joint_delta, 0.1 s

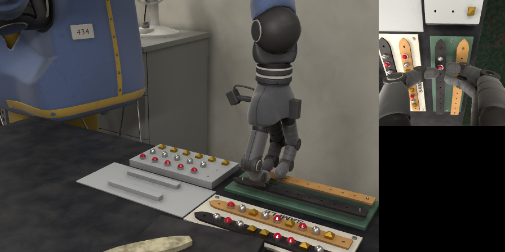R joints 117 23 -126 86 -67 26 53, 880 -157 35, 0 0 -100, -14 99 0, 13, tips 0 -19 158, 15 17 161, -15 17 160. Torso joints 445. Base. Camera 1312 -801 396, -66 68 -32, 72 70 0

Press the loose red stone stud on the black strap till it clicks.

R499495508507497497512501t500500500i500500500m500500500 B500500500
